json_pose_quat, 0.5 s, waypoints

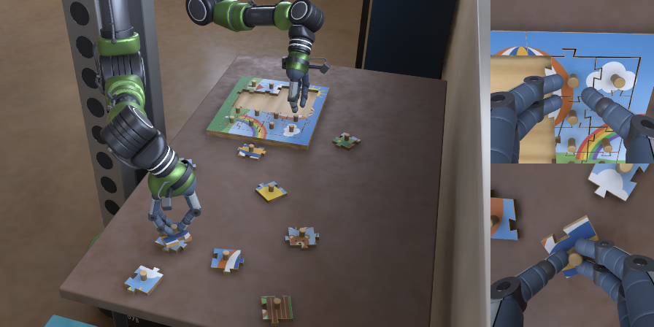R 394 -488 75, -1 -1 -100, -85 -52 1, 5, tips 0 -12 145, 12 11 146, -12 10 147. L 410 90 70, 4 -2 -100, 12 -99 3, 18, tips 0 18 146, 12 -17 147, -12 -17 147. Base. Camera 928 -1207 852, -38 72 -58, 89 46 0
{"right": {"position": [0.394, -0.488, 0.075], "rotation": [0.006, 0.873, -0.488, -0.001], "gripper": 0.005, "thumb": [0.000, -0.012, 0.145], "index": [0.012, 0.011, 0.146], "middle": [-0.012, 0.010, 0.147]}, "left": {"position": [0.410, 0.090, 0.070], "rotation": [0.012, 0.998, 0.061, 0.019], "gripper": 0.018, "thumb": [0.000, 0.018, 0.146], "index": [0.012, -0.017, 0.147], "middle": [-0.012, -0.017, 0.147]}, "base": [0.000, 0.000, 0.000]}

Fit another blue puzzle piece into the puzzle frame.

{"right": {"position": [0.504, -0.403, 0.078], "rotation": [0.011, 0.999, -0.039, 0.022], "gripper": 0.003, "thumb": [0.000, -0.010, 0.145], "middle": [-0.012, 0.008, 0.146]}, "left": {"position": [0.368, 0.215, 0.081], "rotation": [0.009, 0.988, 0.152, 0.009]}}
